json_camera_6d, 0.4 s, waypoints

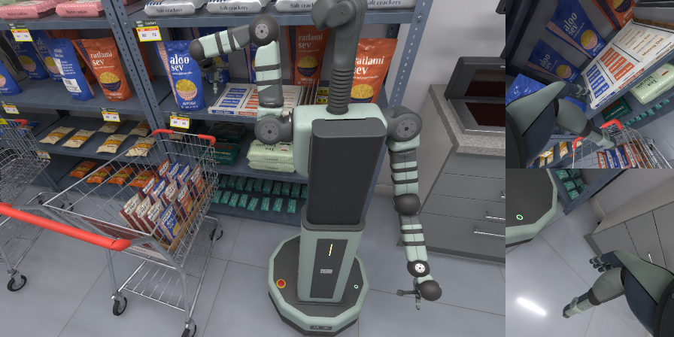R 654 505 1083, 19 85 49, 38 -53 76, 81, tips 13 -10 103, 18 89 104, 3 90 105, -11 90 102. L -146 -342 1144, 8 74 67, -8 67 -74, 81, tips 13 10 103, 20 -89 104, 5 -89 105, -8 -33 59. Base. Camera 1631, -8 -74 -67
{"right": {"position": [0.654, 0.505, 1.083], "rotation": [-0.904, -0.043, 0.425, 0.382, -0.528, 0.759], "gripper": 0.081, "thumb": [0.013, -0.010, 0.103], "index": [0.018, 0.089, 0.104], "middle": [0.003, 0.090, 0.105], "ring": [-0.011, 0.090, 0.102]}, "left": {"position": [-0.146, -0.342, 1.144], "rotation": [0.994, -0.009, -0.113, -0.077, 0.670, -0.738], "gripper": 0.081, "thumb": [0.013, 0.010, 0.103], "index": [0.020, -0.089, 0.104], "middle": [0.005, -0.089, 0.105], "ring": [-0.008, -0.033, 0.059]}, "base": [0.000, 0.000, 0.000]}

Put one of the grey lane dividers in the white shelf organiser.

{"right": {"position": [0.653, 0.505, 1.083], "rotation": [-0.904, -0.043, 0.425, 0.382, -0.528, 0.758], "gripper": 0.081, "thumb": [0.013, -0.010, 0.103], "index": [0.018, 0.089, 0.104], "middle": [0.003, 0.090, 0.105], "ring": [-0.011, 0.090, 0.102]}, "left": {"position": [-0.142, -0.345, 1.151], "rotation": [0.992, 0.000, -0.128, -0.093, 0.685, -0.723], "gripper": 0.075, "thumb": [0.013, 0.004, 0.104], "index": [0.020, -0.079, 0.105], "middle": [0.005, -0.082, 0.105], "ring": [-0.008, -0.033, 0.055]}, "base": [0.000, 0.000, 0.000]}
